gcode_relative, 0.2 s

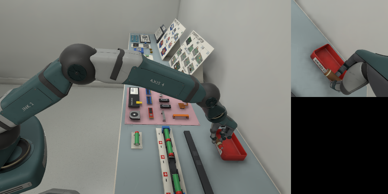R 739 -247 75, -3 -4 -100, 95 -30 -1, 6, tips 15 30 124, 16 58 126, 7 45 63. Base. Camera 256 -519 555, 41 73 -55, 89 -45 7

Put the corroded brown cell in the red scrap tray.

G91 G1 X34.1 Y-0.5 Z-2.9 A0.2 B0.0 C0.8 S0.0
